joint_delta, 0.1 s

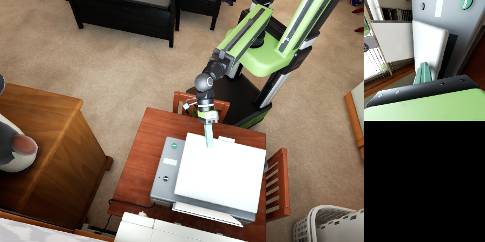R joints -23 24 42 -58 31, 621 397 256, 27 73 -63, -22 -59 -78, 0. Torso joints 447. Camera 983 625 1053, -34 -41 -85, -84 54 8

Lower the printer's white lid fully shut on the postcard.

R476518382449576500
